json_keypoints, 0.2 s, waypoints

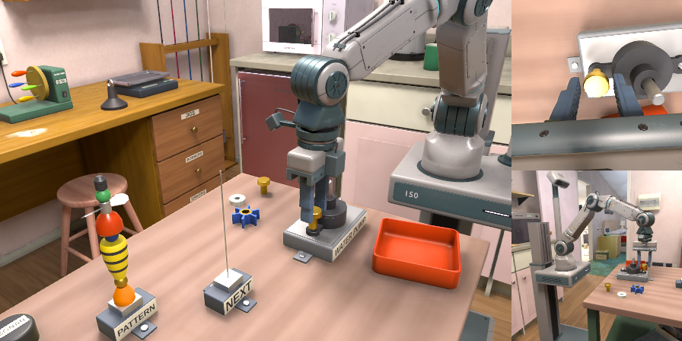R 621 -143 1040, 1 -1 -100, -100 6 -1, 38. Base. Camera 1187 113 1395, -76 -50 -41, -54 84 -3
{"arm": {"points": [619.8, -142.3, 1159.9, 650.2, -144.7, 1040.2, 592.0, -141.3, 1039.6]}, "base": [0.0, 0.0, 0.000]}

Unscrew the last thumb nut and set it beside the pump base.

{"arm": {"points": [619.7, -143.2, 1160.4, 646.2, -158.0, 1040.7, 595.9, -128.6, 1040.2]}, "base": [-0.2, 0.0, 0.000]}
